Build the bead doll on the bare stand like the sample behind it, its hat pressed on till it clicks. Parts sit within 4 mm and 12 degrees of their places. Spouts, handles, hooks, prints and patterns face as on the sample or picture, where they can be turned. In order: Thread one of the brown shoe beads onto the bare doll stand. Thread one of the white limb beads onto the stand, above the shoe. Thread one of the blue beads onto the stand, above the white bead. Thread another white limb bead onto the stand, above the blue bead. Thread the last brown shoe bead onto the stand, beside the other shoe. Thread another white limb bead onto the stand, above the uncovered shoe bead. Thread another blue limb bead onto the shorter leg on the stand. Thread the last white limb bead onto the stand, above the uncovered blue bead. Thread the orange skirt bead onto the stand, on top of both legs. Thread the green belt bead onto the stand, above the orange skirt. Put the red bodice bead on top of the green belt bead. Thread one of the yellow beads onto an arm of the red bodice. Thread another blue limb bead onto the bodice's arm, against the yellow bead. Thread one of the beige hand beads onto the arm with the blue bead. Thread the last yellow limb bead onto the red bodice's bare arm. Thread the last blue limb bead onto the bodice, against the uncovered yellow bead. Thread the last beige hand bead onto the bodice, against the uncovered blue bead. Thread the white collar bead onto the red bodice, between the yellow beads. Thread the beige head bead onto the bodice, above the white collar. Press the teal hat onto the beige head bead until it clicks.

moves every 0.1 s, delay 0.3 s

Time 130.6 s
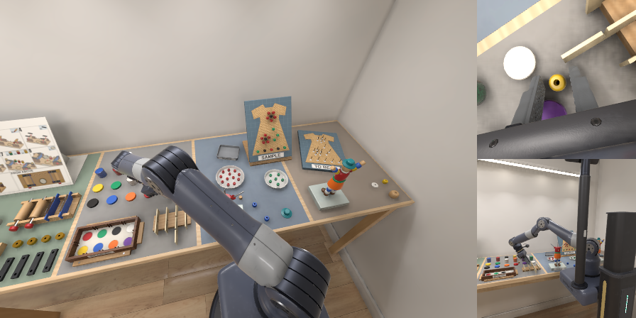C548 R431674352553585498494501400024e463583313

R501499500500500500491
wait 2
R501499499
R501498499
R501493499
R502487499500501501500
R506479500500501502500
R512474500500502503500
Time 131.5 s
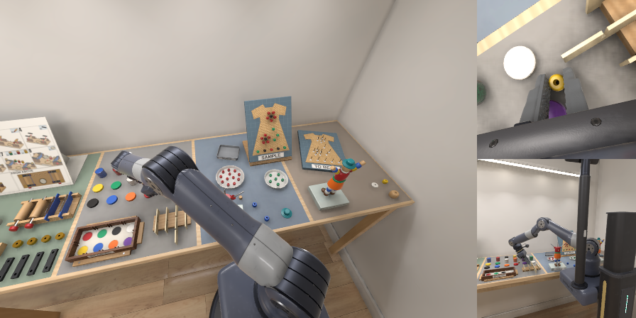C548 R431674352554584498494501400019e463583313

R523470500499504506500
R533469501498507510500
R541468502497510513500
R546470501496511514500
R549471499496512515500
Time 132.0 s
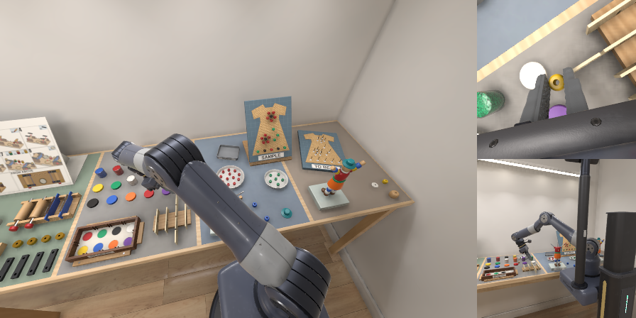C548 R438661352547588494489499401019e475565312

R550471497495512515500
R550471493494512514500
R548471490494511513500
R547470485493511513500
R546470480492512512500
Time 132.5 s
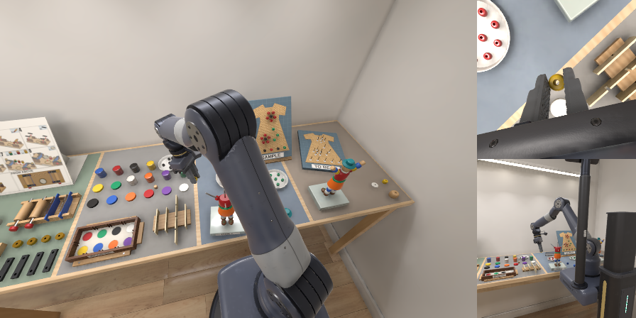C548 R463645353518596479470485406019e502542308

R545470475492512512500
R543471472491511512500
R539473471491510511500
R535476472492509510500
R529481475494506507500
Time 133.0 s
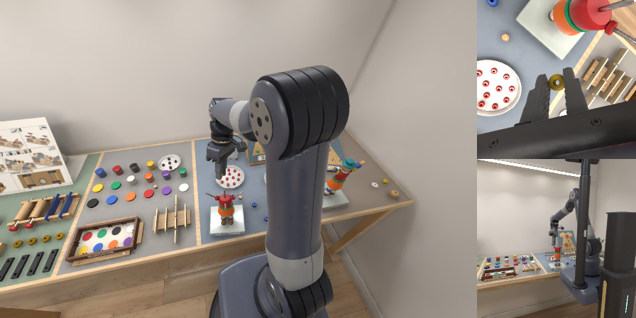C548 R489628343488593465456463418019e524531293

R521487480496503503500
R511496486497501501500
R503502491
R500503496
hold
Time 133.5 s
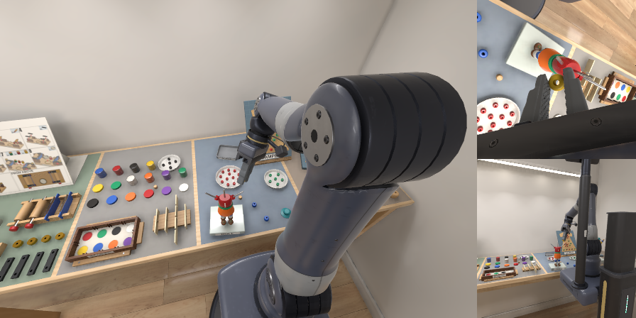C548 R504618331470586458453448429019e531528281

hold
hold
hold
R500500500
R500501501
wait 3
